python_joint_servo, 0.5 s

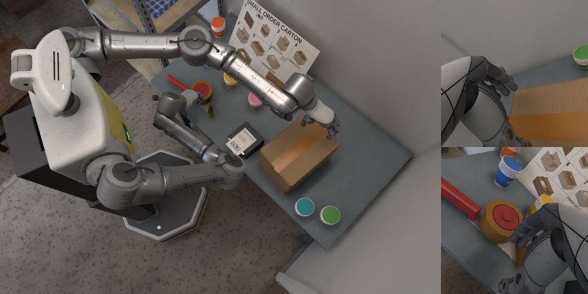R joints 51 15 -97 120 12 -88 87, 369 122 114, -6 -4 -100, 85 52 -7, 59, tips 12 13 134, 25 88 135, 6 88 135, -12 89 131. L joints 91 -1 -86 46 83 -42 22, 741 -261 289, 0 -3 -100, -66 75 -2, 81, tips 11 -3 134, 25 -99 135, 7 -100 135, -12 -100 131. Torso joints 848. Base. Camera 319 -529 1374, 7 32 -95, 91 -42 -7
right.servo_j([0.889, 0.269, -1.690, 2.087, 0.204, -1.529, 1.525])
right.gripper.move(0.059)
right.move_thumb(0.012, 0.013, 0.134)
right.move_index(0.025, 0.088, 0.135)
right.move_middle(0.006, 0.088, 0.135)
right.move_ring(-0.012, 0.089, 0.131)
left.servo_j([1.593, -0.019, -1.493, 0.799, 1.445, -0.725, 0.381])
left.gripper.move(0.081)
left.move_thumb(0.011, -0.003, 0.134)
left.move_index(0.025, -0.099, 0.135)
left.move_middle(0.007, -0.100, 0.135)
left.move_ring(-0.012, -0.100, 0.131)
torso.move(0.848)
base.move(0.000, 0.000, 0.000)

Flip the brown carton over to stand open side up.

right.servo_j([0.813, 0.679, -1.661, 2.339, 0.188, -1.301, 1.463])
right.gripper.move(0.060)
right.move_index(0.025, 0.089, 0.135)
right.move_ring(-0.011, 0.089, 0.131)
left.servo_j([1.592, -0.019, -1.493, 0.798, 1.446, -0.725, 0.379])
left.gripper.move(0.080)
left.move_middle(0.007, -0.099, 0.135)
left.move_ring(-0.011, -0.099, 0.131)
